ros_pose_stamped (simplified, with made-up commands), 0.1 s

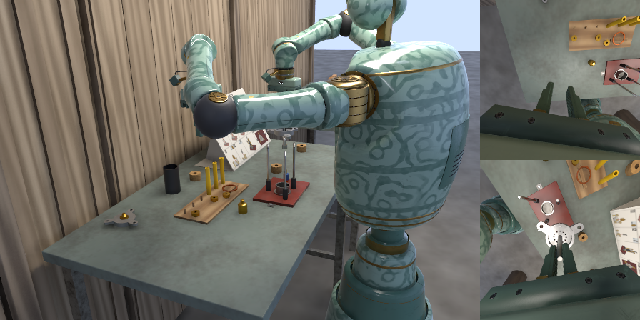R 425 -95 289, 1 0 -100, 100 -1 1, 11. L 418 333 333, 0 0 -100, -10 -100 0, 26. Base. Camera -323 1127 654, 58 -74 -36, -80 -60 -4
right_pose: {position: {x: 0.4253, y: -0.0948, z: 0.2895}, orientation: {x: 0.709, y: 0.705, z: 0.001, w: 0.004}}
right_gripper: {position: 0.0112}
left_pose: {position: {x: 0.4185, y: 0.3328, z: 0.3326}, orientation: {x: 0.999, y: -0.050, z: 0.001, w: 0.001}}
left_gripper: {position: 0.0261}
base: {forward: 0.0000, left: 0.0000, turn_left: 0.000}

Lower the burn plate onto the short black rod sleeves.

right_pose: {position: {x: 0.4060, y: -0.0667, z: 0.3022}, orientation: {x: 0.720, y: 0.694, z: 0.002, w: 0.002}}
right_gripper: {position: 0.0000}
left_pose: {position: {x: 0.4186, y: 0.3328, z: 0.3326}, orientation: {x: 0.999, y: -0.050, z: 0.001, w: 0.001}}
base: {forward: 0.0000, left: 0.0001, turn_left: 0.000}
